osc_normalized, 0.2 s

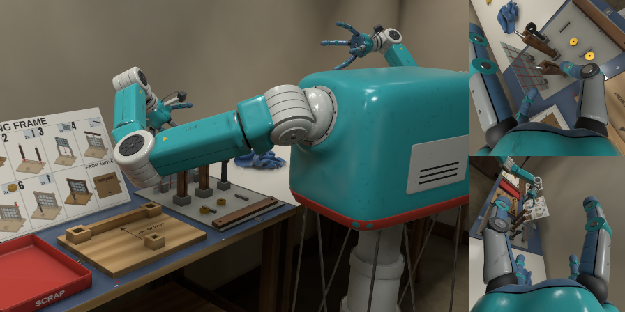R 497 -288 451, 10 99 -7, 99 -10 7, 126, tips 0 -73 123, 72 0 123, 0 72 123, -72 0 123. L 523 282 220, 19 -66 -73, -96 -29 1, 54, tips 0 35 123, 96 0 108, 0 -32 123, -96 0 108. Base. Camera -737 916 599, 79 -53 -30, -55 -84 4

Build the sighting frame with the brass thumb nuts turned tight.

[0.000, 0.000, 0.000, 0.000, 0.000, 0.000, -1.00, 0.000, 0.000, 0.000, 0.000, 0.000, 0.000, 0.000, 0.000, 0.000, 0.000, 0.000, 0.000, 0.041, -0.079, -0.153, 0.031, 0.000, -0.035, 0.28, 0.000, 0.010, 0.001, 0.009, 0.000, -0.005, 0.000, 0.001, 0.000, -0.009, 0.000, -0.004, 0.000, 0.000, 0.000]
